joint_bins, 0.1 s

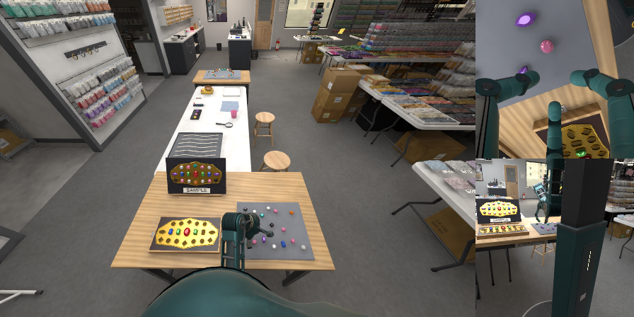R joints 20 -5 121 -31 -90 -134, 338 -152 78, 0 1 -100, -28 96 1, 44, tips 0 -30 152, 26 15 153, -27 15 152. Torso joints 791. Base. Head -19 45. Camera 106 -27 833, 67 -24 -71, -33 -94 0

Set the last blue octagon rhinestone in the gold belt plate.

149 129 125 139 138 111 77 128 128 128 128 128 128 128 128 128 128 128 128 128 128 128
